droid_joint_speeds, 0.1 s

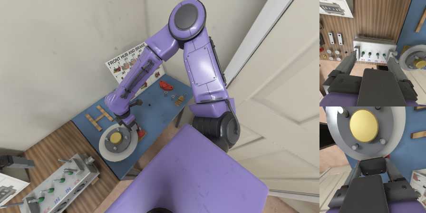R joints 132 25 40 124 -52 -57 -6, 388 -110 118, 0 0 -100, 100 6 0, 71. L joints 164 -7 -10 115 28 -60 0, 448 287 244, 0 0 -100, 0 -100 0, 94. Torso joints 756. Base. Head -46 56. Camera 100 -50 660, 39 -40 -83, -72 -70 0

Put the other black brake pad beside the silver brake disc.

[-0.03, -0.03, -0.01, -0.02, -0.03, 0.03, 0.01, 0.35, 0.00, 0.01, -0.01, 0.00, 0.00, 0.00, -0.01, 0.00, 0.000, 0.000, 0.000, 0.00, 0.00, 0.00]
